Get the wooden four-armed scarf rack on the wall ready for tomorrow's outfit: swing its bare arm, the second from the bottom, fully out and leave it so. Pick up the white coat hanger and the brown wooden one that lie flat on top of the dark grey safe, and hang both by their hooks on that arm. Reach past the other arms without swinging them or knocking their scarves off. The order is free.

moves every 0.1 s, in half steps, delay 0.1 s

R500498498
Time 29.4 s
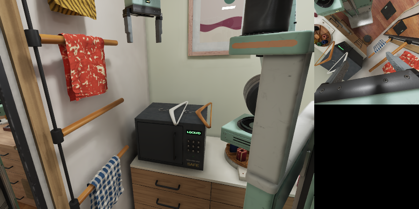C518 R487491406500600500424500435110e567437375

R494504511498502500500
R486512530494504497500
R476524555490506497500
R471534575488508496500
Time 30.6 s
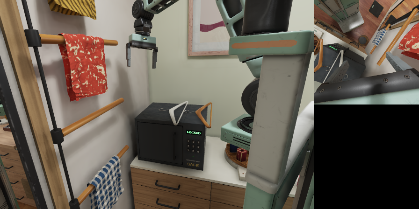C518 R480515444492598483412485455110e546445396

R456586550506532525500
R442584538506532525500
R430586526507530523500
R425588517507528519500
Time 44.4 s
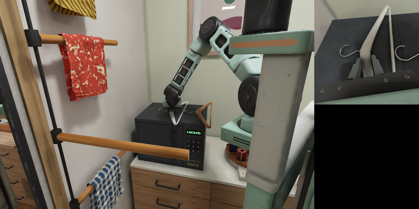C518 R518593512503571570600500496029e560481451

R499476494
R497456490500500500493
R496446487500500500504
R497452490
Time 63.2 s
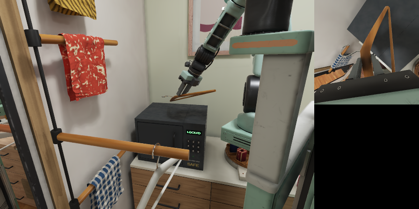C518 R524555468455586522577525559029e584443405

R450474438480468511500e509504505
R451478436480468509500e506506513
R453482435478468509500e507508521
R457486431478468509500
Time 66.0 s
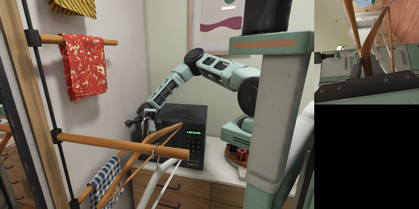C518 R490568378516499401486599497029e545513460

R493506449474476500500
R494504457480480501500
R496500469486486500500
R501498482492492501500
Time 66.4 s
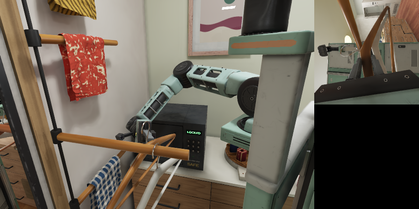C518 R489569369531484406487597479029e531526456

hold
hold
hold
R491496478
R481494461e476512486
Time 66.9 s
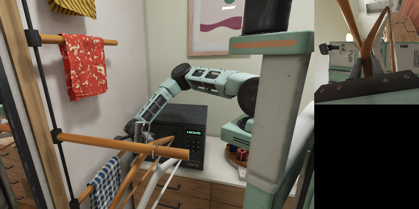C518 R489569368533482408488596476029e529529455

R475494448498500500500e468516485
R477496452e470518484
R481504461
R488512472
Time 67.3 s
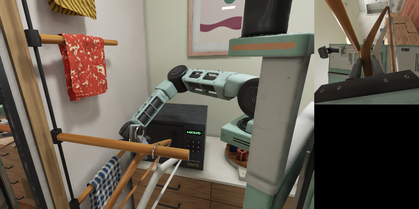C518 R484568359533481408488596475029e523531452

R493518481
R496516487
R496518487
R498518488
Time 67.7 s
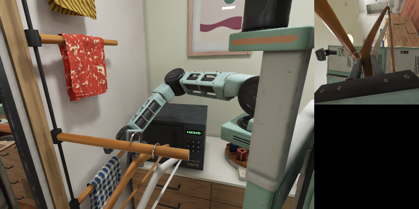C518 R482571356533481408488596475029e520534450

R499520492
R501520496
R501512496
hold
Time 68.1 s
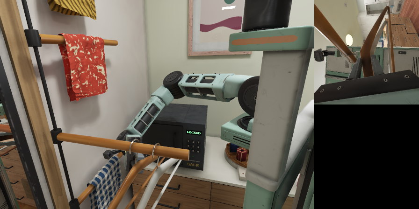C518 R482576354533481408488596475029e519537448

hold
R500500498502500500531
hold
hold
hold
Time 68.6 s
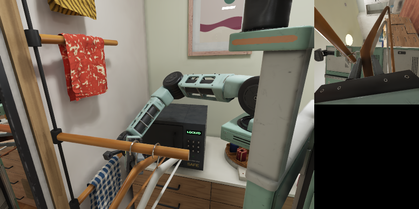C518 R482576354533481408488596475030e518538448

hold
hold
R498500500
R486500516
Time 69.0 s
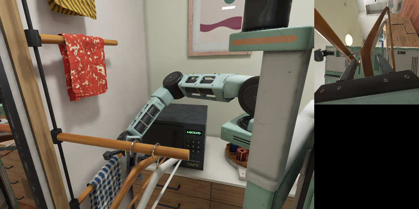C518 R482576354533481408488596476060e518538448

R473502536500504500500
R468494556500518500500e531500523
R468484568500530500540e561496541
R474476571500538500540e576488547
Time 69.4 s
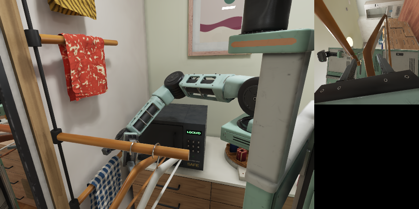C518 R476576363526481405486596477060e520538450

R476472567500540500540
R477476563500540500540
R477478561500538500540
R483480550500530500535
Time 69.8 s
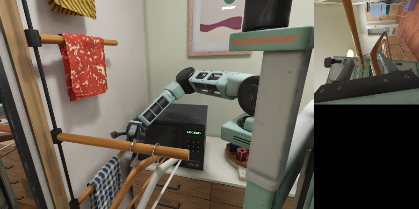C518 R470571377499481402480596482090e535534458

R489486535500522500500
R494492515
R497496504
R498498498500500500500
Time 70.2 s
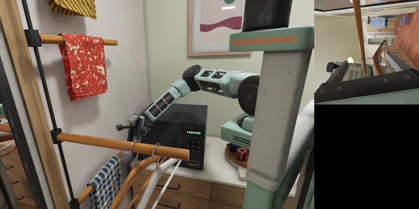C518 R468569384486481403478596484110e543532462

hold
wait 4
R503500494
hold
hold
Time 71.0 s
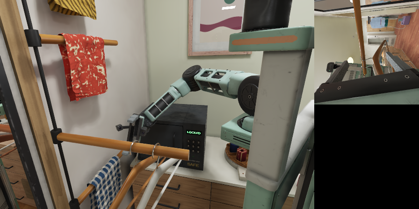C518 R468569383486481403478596484110e543532462

hold
hold
hold
hold
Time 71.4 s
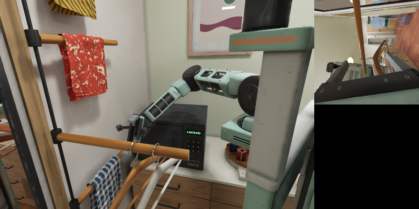C518 R468569383486481403478596484110e543532462

hold
hold
hold
hold
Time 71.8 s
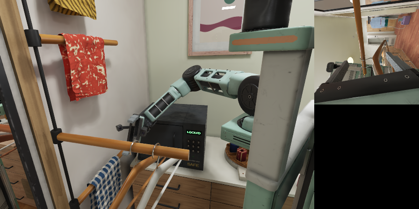C518 R468569383486481403478596484110e543532462

done
